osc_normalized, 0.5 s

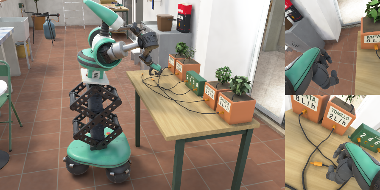R 452 -35 53, 1 20 -98, 99 -10 -1, 12, tips 18 28 106, 17 66 107, 6 43 74, -10 40 66, -21 39 60. L 477 327 192, 11 -17 -98, -82 -57 1, 12, tips 18 -28 107, 17 -66 108, 7 -43 75, -10 -40 66, -21 -39 59. Base. Camera -160 -1827 758, 25 87 -42, 96 -27 1

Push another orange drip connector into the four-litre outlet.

[-0.035, 0.065, -0.142, 0.008, 0.001, 0.362, 0.74, 0.000, 0.000, 0.000, 0.000, 0.000, 0.000, 0.000, 0.000, 0.000, 0.000, 0.000, 0.000, 0.000, 0.000, 0.000, 0.000, 0.000, 0.000, 0.000, 0.000, 0.000, 0.75, 0.000, 0.000, 0.000, 0.000, 0.000, 0.000, 0.000, 0.000, 0.000, 0.000, 0.000, 0.000, 0.000, 0.000, 0.000, 0.000, 0.000, 0.000]
